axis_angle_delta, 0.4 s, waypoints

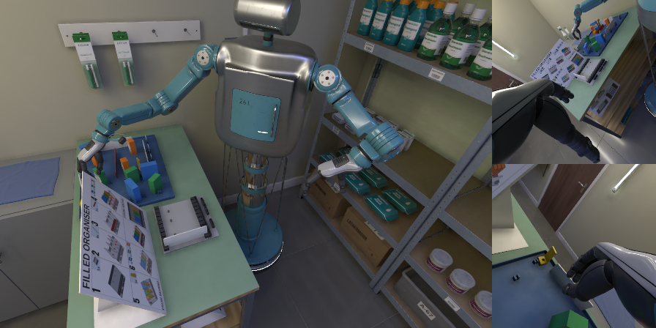R 491 -522 123, 9 0 -100, 92 -39 8, 14, tips 15 32 125, 21 61 125, 4 61 125. L 400 329 302, 0 0 -100, -42 91 0, 96, tips 15 12 123, 21 -106 124, 4 -106 125. Base. Camera 1032 282 857, -74 -24 -63, -36 93 6

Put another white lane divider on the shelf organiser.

right position: 2.9 -5.8 -1.6; rotation: -0.11 0.13 -0.99 13.7; gripper: 1.4; thumb: 0.0 0.0 0.0; index: 0.0 0.0 0.0; middle: 0.0 0.1 0.0
left position: 0.0 0.0 0.0; thumb: 0.0 0.0 0.0; index: 0.0 0.0 0.0; middle: 0.0 0.0 0.0
base: 0.0 0.0 0.0
